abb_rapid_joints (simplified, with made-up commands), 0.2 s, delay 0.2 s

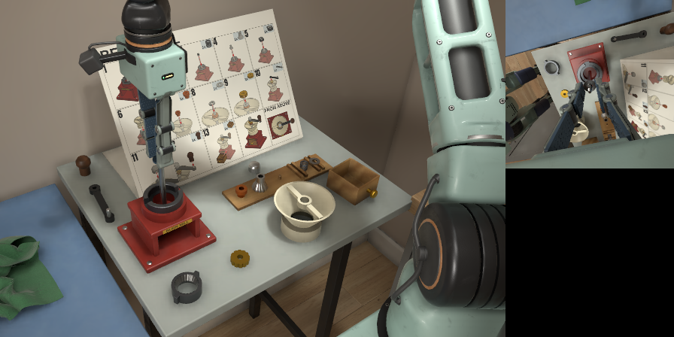R joints -145 -48 -100 99 -49 77 -37, 491 141 199, 0 0 -100, 100 3 0, 23. Torso joints 424. Base. Camera -117 405 679, 63 -47 -62, -57 -82 5
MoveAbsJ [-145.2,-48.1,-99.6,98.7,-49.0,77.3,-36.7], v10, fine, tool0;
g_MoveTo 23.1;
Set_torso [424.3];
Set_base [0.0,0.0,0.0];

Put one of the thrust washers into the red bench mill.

MoveAbsJ [-146.4,-51.0,-103.3,102.1,-52.7,72.3,-34.3], v200, fine, tool0;
g_MoveTo 22.2;
Set_base [-0.2,0.0,0.0];
